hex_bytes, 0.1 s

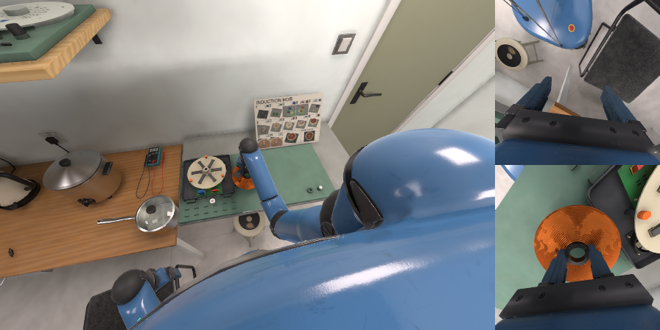R -1 719 446, -2 100 6, -94 -4 34, 42. L -308 759 -14, 0 100 0, -79 0 -62, 94. Base. Camera 1620, 0 82 57, 100 0 0

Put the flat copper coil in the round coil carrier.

82B90E7B7807811801A94800800800800800800000800800800
